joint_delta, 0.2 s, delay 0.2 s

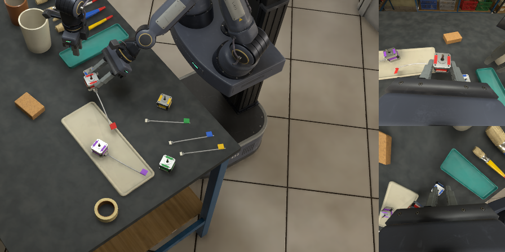R joints -8 52 30 51 139 -92 76, 591 -75 987, -1 0 -100, -69 -72 1, 20. L joints -66 46 -58 108 158 5 44, 591 55 973, 82 -7 -56, -8 -100 0, 42. Torso joints 444. Camera 997 1078 2484, -33 -40 -85, -84 53 7

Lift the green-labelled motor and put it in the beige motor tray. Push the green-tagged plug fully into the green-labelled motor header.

R536505514542483542397500 L588651457331435337790490
